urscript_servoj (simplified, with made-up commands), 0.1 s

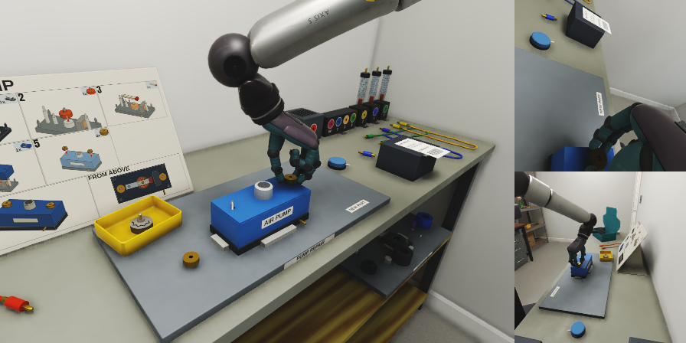R joints 3 92 61 72 92 -98 -8, 521 155 98, 0 0 -100, -23 -97 0, 18, tips 15 30 124, 24 61 125, 6 65 126, -10 41 61, -22 40 55. Torso joints 887. Camera 72 455 369, 80 -41 -45, -43 -90 5
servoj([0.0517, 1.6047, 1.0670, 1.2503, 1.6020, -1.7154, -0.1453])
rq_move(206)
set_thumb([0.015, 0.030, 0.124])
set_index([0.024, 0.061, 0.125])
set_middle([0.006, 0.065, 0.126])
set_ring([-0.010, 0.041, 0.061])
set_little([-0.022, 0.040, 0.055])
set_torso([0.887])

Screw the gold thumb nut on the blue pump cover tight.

servoj([0.0538, 1.6551, 1.1270, 1.0909, 1.7644, -1.7783, 0.0964])
rq_move(246)
set_thumb([0.016, 0.033, 0.124])
set_middle([0.006, 0.063, 0.125])
set_ring([-0.010, 0.040, 0.061])
set_little([-0.020, 0.040, 0.056])
